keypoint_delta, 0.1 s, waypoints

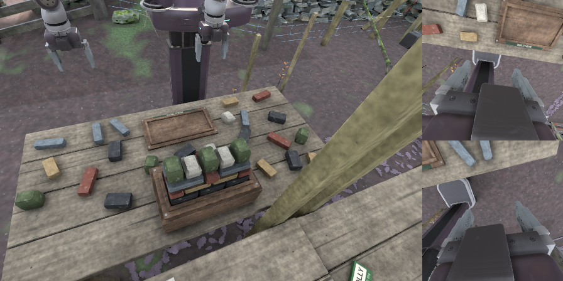R -459 481 691, 0 100 -1, -94 0 -33, 94. L 37 444 759, 0 100 -1, -94 0 -33, 94. Base. Camera 1513, 7 79 61, 100 -8 0

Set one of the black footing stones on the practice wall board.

R499504489500500502500501502 L499503488499500503499499503 B548487477
